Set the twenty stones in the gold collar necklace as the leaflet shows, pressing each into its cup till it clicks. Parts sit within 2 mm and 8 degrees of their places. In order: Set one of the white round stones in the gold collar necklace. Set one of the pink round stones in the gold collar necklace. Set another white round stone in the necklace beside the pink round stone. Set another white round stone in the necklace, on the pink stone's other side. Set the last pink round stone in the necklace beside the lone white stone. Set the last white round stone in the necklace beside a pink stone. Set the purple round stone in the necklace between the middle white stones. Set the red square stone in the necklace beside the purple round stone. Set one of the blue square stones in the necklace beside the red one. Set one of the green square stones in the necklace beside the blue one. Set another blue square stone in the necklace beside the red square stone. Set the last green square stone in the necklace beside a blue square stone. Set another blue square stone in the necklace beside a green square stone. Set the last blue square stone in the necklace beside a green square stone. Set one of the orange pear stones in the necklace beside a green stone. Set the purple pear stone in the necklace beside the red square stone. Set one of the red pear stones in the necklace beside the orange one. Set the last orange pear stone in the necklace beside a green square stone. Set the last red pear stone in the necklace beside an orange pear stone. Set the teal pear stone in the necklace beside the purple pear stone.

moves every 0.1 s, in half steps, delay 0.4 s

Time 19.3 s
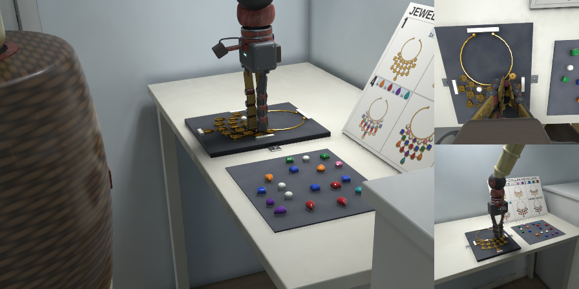C523 R519608535500600500529500404011e483453485

hold
R499494498
R499482498
R501468496
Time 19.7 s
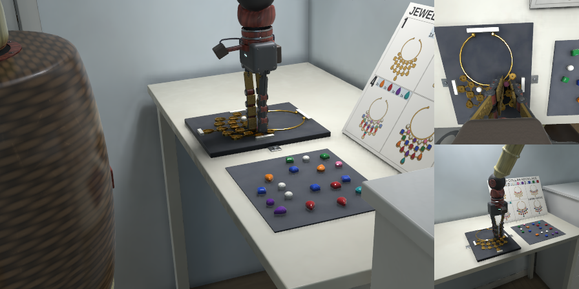C523 R520608535500600500529500404019e482453485

R508462481500506500500
R517468463500510500500
R531478437500518500500
R544484418500524500500
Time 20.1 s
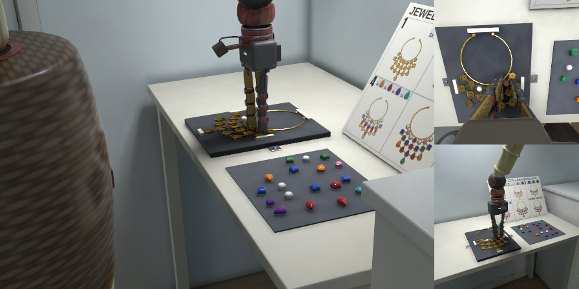C523 R520606535500600500529500404019e482450484

R555494398500528500500
R558502392500530500500
R553510397500528500500
R545512414500524500500
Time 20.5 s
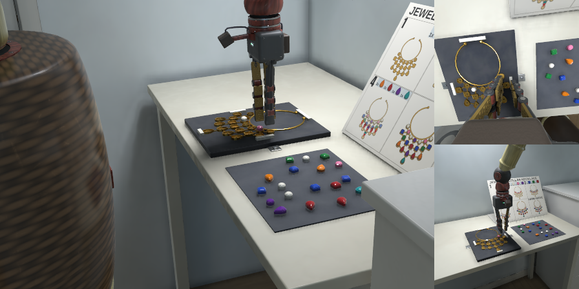C523 R525601524500600500518500402019e486445477

R533512440498516500500
R519510461498510500500
R506506481
hold
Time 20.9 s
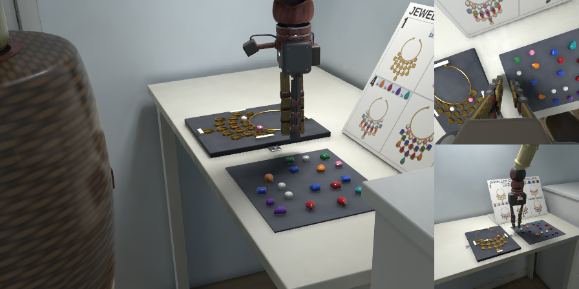C523 R537603504500600501498501400019e495443466

R499496498
hold
R499498498
R499506496
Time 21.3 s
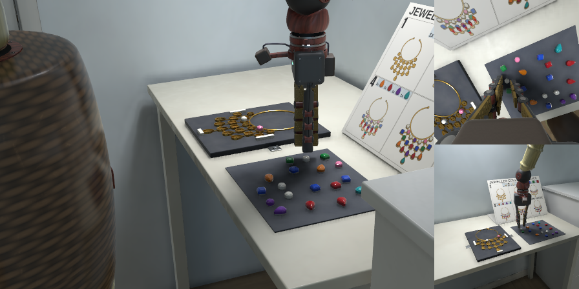C523 R539605499500600500494500400019e497444464

R497516495
R497522495
R499520498
R500514498
